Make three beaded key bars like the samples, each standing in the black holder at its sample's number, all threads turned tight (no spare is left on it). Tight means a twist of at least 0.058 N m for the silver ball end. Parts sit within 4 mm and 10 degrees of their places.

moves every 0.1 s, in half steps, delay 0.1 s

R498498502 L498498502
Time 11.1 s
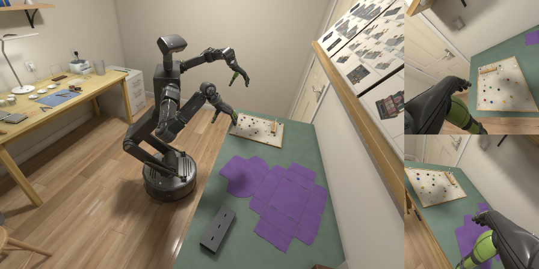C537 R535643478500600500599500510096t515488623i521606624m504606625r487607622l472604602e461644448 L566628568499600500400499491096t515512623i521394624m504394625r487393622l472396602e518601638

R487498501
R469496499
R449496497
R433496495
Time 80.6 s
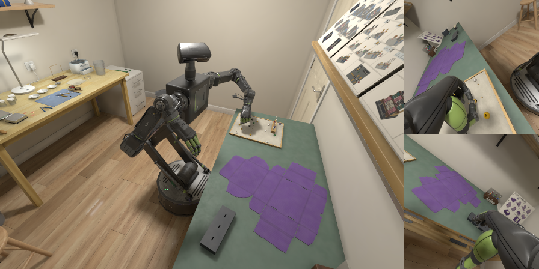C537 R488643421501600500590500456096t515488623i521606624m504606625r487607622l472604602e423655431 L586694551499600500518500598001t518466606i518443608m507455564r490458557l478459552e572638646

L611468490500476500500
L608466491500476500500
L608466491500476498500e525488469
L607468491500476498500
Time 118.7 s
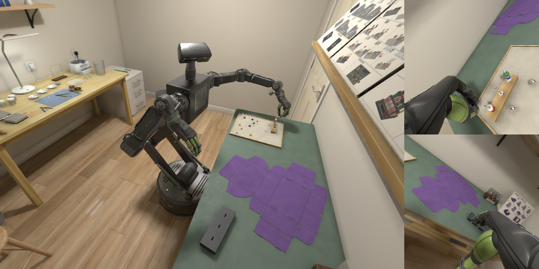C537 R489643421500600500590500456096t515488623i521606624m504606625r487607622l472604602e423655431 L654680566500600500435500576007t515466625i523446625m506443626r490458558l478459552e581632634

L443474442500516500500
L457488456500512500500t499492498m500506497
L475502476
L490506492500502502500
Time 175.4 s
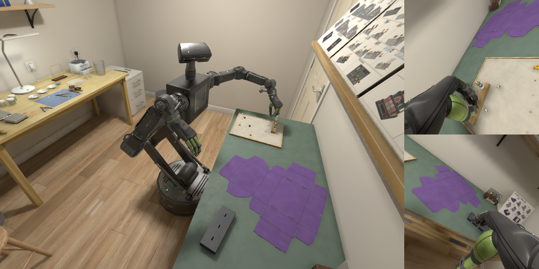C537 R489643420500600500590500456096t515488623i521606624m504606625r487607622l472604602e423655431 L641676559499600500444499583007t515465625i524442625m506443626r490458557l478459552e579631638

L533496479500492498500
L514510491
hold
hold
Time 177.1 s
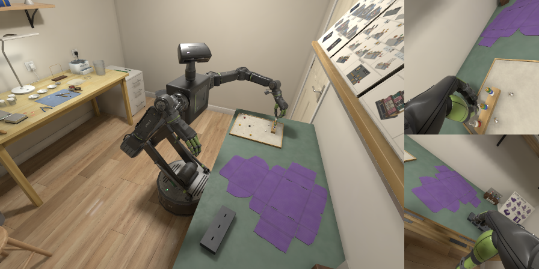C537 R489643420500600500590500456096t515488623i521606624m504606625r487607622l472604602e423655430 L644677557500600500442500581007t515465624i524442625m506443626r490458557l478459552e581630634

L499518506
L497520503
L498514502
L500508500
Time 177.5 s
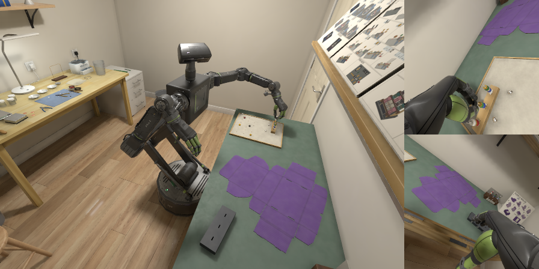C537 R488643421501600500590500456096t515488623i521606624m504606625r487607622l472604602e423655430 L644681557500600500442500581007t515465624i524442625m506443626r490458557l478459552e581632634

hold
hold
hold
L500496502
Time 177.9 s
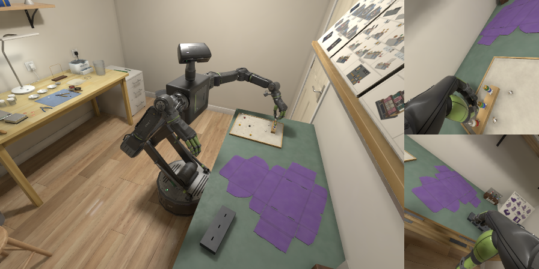C537 R488643421501600500590500456096t515488623i521606624m504606625r487607622l472604602e423655430 L644681557500600500442500581007t515465624i524442625m506443626r490458557l478459552e581632634

L498488502
L500482502
L500482500
hold
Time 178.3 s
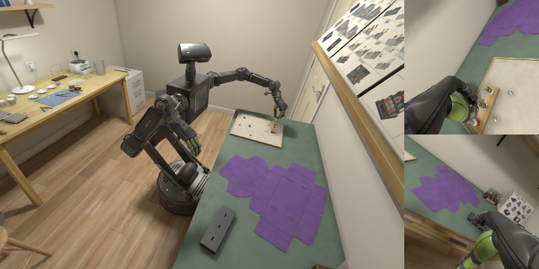C537 R489643421500600500590500456096t515488623i521606624m504606625r487607622l472604602e423655430 L644678557500600500442500581007t515465624i524442625m506443626r490458557l478459552e581631634

hold
hold
L500498502
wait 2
L498506500
L498514500
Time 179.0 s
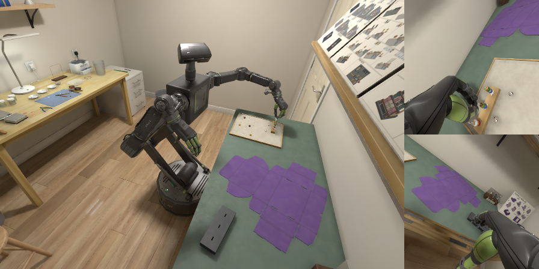C537 R489643421500600500590500456096t515488623i521606624m504606625r487607622l472604602e423655430 L644678557500600500442500581007t515465624i524442625m506443626r490458557l478459552e581631634

L500516502
L500512502
L500506502
hold
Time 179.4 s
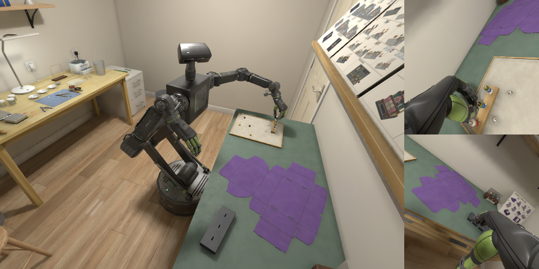C537 R488643421501600500590500456096t515488623i521606624m504606625r487607622l472604602e423655430 L644681557500600500442500581007t515465624i524442625m506443626r490458557l478459552e581632634

hold
L500494500
L500486500
L500482500
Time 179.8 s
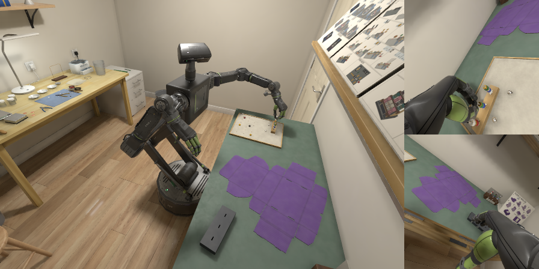C537 R489643421500600500590500456096t515488623i521606624m504606625r487607622l472604602e423655430 L644680557500600500442500581007t515465624i524442625m506443626r490458557l478459552e581632634

L500484502
hold
hold
hold
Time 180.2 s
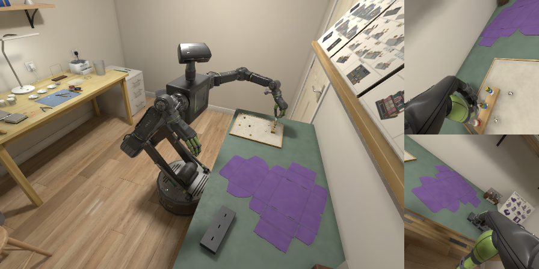C537 R489643421500600500590500456096t515488623i521606624m504606625r487607622l472604602e423655430 L644678557500600500442500581007t515465624i524442625m506443626r490458557l478459552e581631634

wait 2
L502506500
L502514498
L502518498
L500514500
L500506502
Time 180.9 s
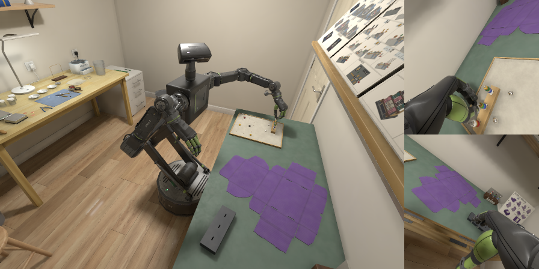C537 R489643420500600500590500456096t515488623i521606624m504606625r487607622l472604602e423655430 L645681557500600500442500581007t515465624i524442625m506443626r490458557l478459552e581632634

hold
hold
hold
L500510500
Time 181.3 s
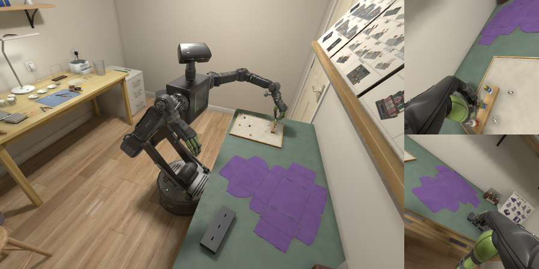C537 R489643420500600500590500456096t515488623i521606624m504606625r487607622l472604602e423655430 L645681557500600500442500581007t515465624i524442625m506443626r490458557l478459552e581632634

L500520500
L500520502
L500514502
hold
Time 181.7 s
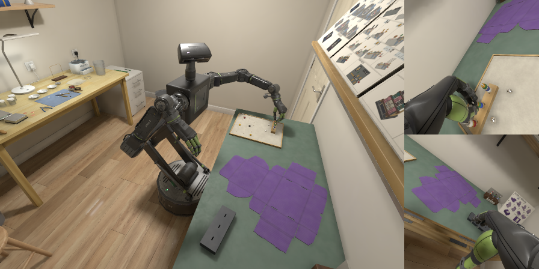C537 R489643421500600500590500456096t515488623i521606624m504606625r487607622l472604602e423655430 L645685557500600500442500581007t515465624i524442625m506443626r490458557l478459552e581634634

hold
L500502502
hold
Lt499494499i500502500m500504499
Lt500498500i500501500m500501500
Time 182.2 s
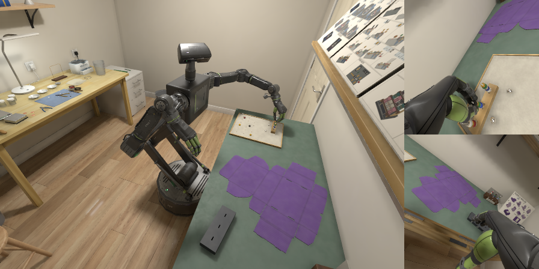C537 R488643420501600500590500456096t515488623i521606624m504606625r487607622l472604602e423655430 L645685557500600500442500581008t515465624i524442625m506443626r490458557l478459552e581634634

Lt500501500i500499500m500499500
Lt500503500i500497500m500497500
Lt500505500i500495500m500495500
Lt500506499i500492500m500491499r500502503l500501503
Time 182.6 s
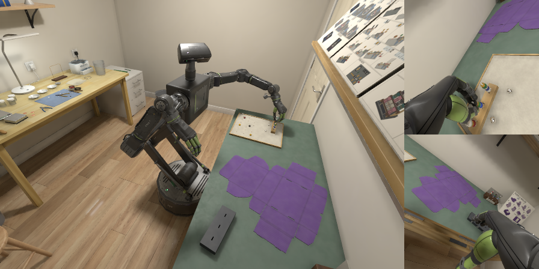C537 R489643420500600500590500456096t515488623i521606624m504606625r487607622l472604602e423655430 L645686557500600500442500581014t515469625i524439625m506440626r490458557l478459552e581634634

Lt500504499i500496500m500494499r500502504l500501504
Lt500501500r500503504l500501502
L500494500r500502503l500500502
L498476502r500500502
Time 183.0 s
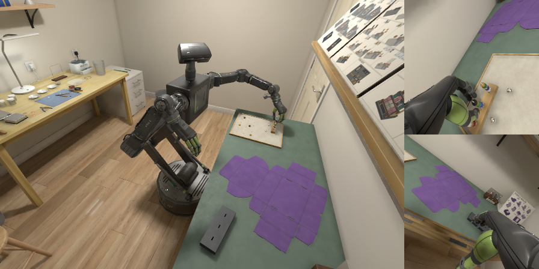C537 R489643421500600500590500456096t515488623i521606624m504606625r487607622l472604602e423655430 L645685557500600500442500581022t515472624i524435625m506434625r490461562l478460556e581634634

L495456503r500500502e497482503
L486444509r500500502l500500502e491478514
L469448518500498500500r500500502e482480527
L446474531500496500500e467492548
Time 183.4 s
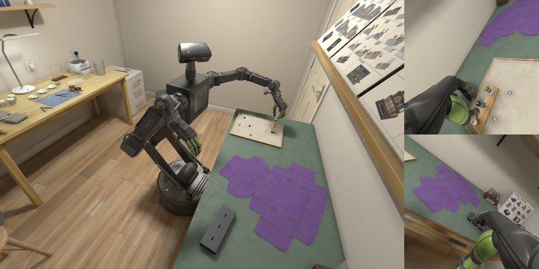C537 R489643420500600500590500456096t515488623i521606624m504606625r487607622l472604602e423655431 L642676559500600500441500581022t515472625i524435625m506434625r490461565l478460558e579630637

L425502541500494500500r500499501l501500501e451500563
L415520549500494500500r500499501
L409528551500494502500
L407530551500494502500l500501501
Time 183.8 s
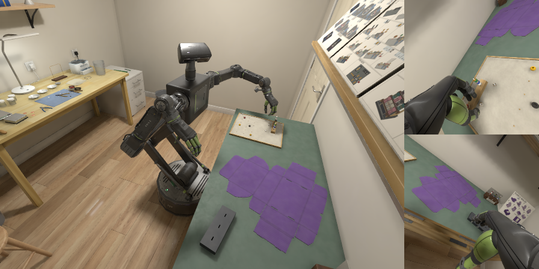C537 R488643421500600500590500456096t515488623i521606624m504606625r487607622l472604602e423655431 L624678568500600500438500578022t515472625i524435625m506434625r490460566l479460559e567631651

L407532549500494502500
L409532551500494500500
L411530550500494500500
L421528544500494502500
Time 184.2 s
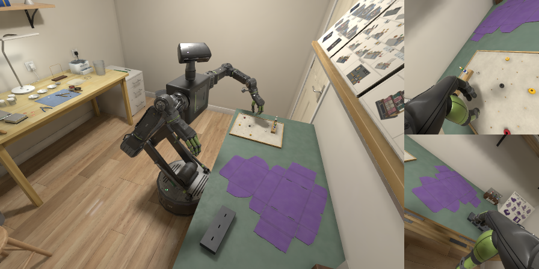C537 R488643421501600500590500456096t515488623i521606624m504606625r487607622l472604602e423655431 L602686580501600500434501575022t515472625i524435625m506434625r490460566l478461560e549633663

L435522535500494502500
L456516525
L472510516
L489506506
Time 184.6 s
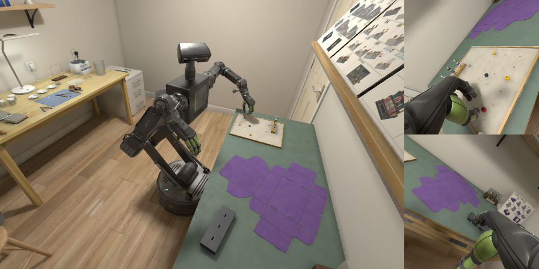C537 R488643421501600500590499456096t515488623i521606624m504606625r487607622l472604602e423655431 L594689585501600499432501573022t515472625i524435625m506434625r490460566l478461560e538633668

L498502502
hold
hold
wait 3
L504500499
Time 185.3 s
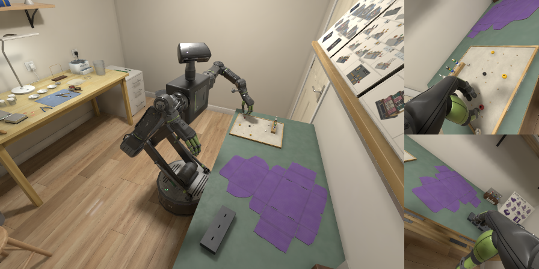C537 R488643421501600500590500456096t515488623i521606624m504606625r487607622l472604602e423655431 L593689585500600499432501573022t515472625i524435625m506434625r490460566l478461560e537632668

hold
hold
hold
L502520500
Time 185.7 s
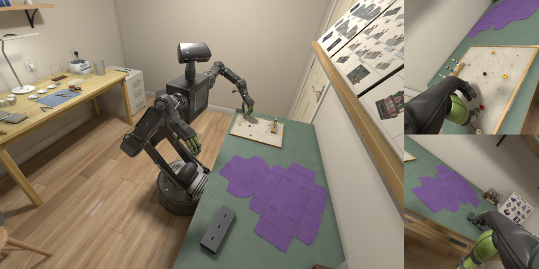C537 R488643421501600500590500456096t515488623i521606624m504606625r487607622l472604602e423655431 L594689585500600499432501573022t515472625i524435625m506434625r490460566l478461560e538632668

L504540501
L504546501
L504540501
L502530498
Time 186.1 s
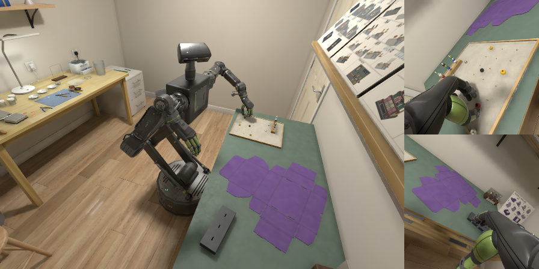C537 R488643421501600500590500456096t515488623i521606624m504606625r487607622l472604602e423655431 L594699586500600500432500573022t515472625i524435625m506434625r490460566l478461560e539632667

L502522498
L502512500
hold
hold
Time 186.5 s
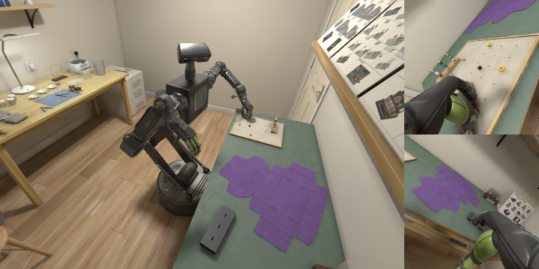C537 R488643421501600500590499456096t515488623i521606624m504606625r487607622l472604602e423655431 L594700585500600500432500573022t515472624i524435625m506434625r490460566l478461560e541632667

hold
Lt500495500i500504500m500504500
hold
Lt500495500i500504500m500504500
L502506500t500494499i500504500m500504500
Lt500493499i500504500m500504500
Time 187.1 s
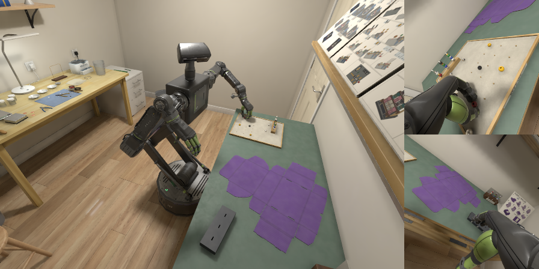C537 R488643421501600500590499456096t515488623i521606624m504606625r487607622l472604602e423655431 L594700585500600500432500573016t515470625i524440625m506439625r490460566l478461560e541632667

Li500504500m500505500
Lt501494499i500505500m500505500
Lt501499500i500505500m501500500
Lt501498500i499500500m500501500
